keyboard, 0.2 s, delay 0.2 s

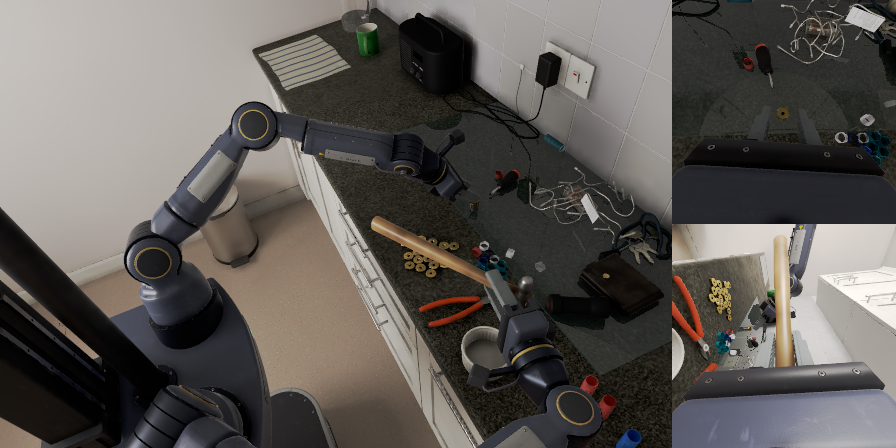R 151 644 442, -19 0 98, 0 -100 0, 24. L 188 774 798, 64 75 17, 25 0 -97, 36. Camera 844, -12 72 69, 99 17 0

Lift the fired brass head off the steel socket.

R> x24 L> d4 f9 w2 x3
